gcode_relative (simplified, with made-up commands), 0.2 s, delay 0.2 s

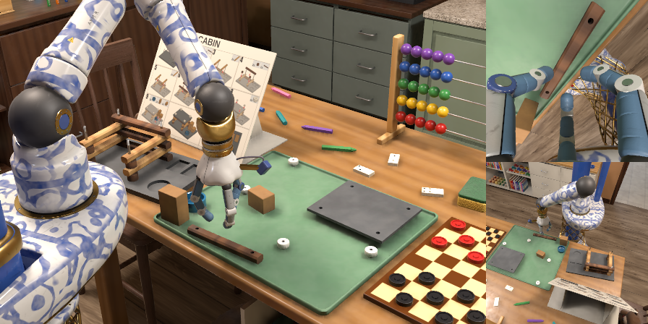R 226 -272 89, 0 0 -100, -97 25 0, 38, tips 0 -27 146, 23 14 146, -23 13 147. Base. Camera -786 -801 840, 79 37 -48, 41 -91 -4

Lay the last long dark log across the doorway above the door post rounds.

G91 G1 X1.0 Y0.2 Z-21.6 A0.0 B0.0 C0.0 S37.5
